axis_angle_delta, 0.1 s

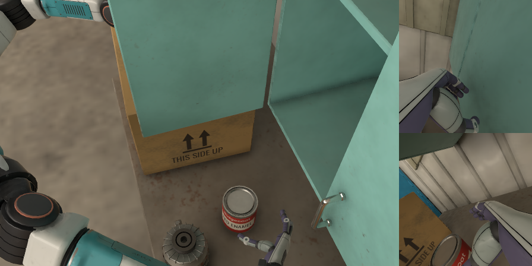R 475 -405 159, 28 92 -26, 96 -29 0, 93, tips 15 -24 115, 21 118 111, 4 119 115, -12 120 111, -29 114 89. L 486 -139 566, -37 -72 -59, -89 45 0, 50, tips 15 -15 122, 21 -80 123, 4 -80 123, -12 -81 119, -27 -82 106. Camera 32 -644 1231, 42 44 -80, 69 -72 -4

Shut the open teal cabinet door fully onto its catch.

right position: 0.0 0.0 0.0; thumb: 0.0 0.0 0.0; index: 0.0 0.0 0.0; middle: 0.0 0.0 0.0; ring: 0.0 0.0 0.0; little: 0.0 0.0 0.0
left position: -0.6 -0.9 0.0; rotation: 0.41 0.60 0.69 0.7; gripper: 5.0; thumb: 0.0 0.0 0.0; index: 0.0 0.0 0.0; ring: 0.0 0.0 0.0; little: 0.0 0.0 0.0
